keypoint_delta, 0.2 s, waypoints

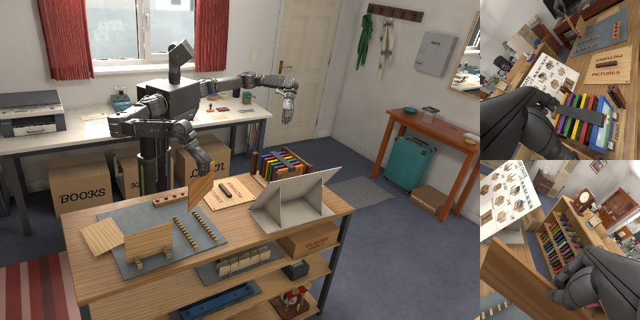R -87 764 1250, 0 100 1, 91 0 -42, 2, tips 13 29 105, 18 43 106, 3 44 105, -11 44 103, -23 40 92. L 319 739 1860, 0 100 0, 15 0 99, 81, tips 13 10 103, 18 -89 104, 3 -90 105, -11 -90 102, -24 -88 86. Base. Camera 1079, 4 48 87, 100 -9 0

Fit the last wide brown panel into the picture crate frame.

R574500600503500497498500509t501511496i499496498m500499500r500498499l500500500 L500500500498500500500500500 B500500500
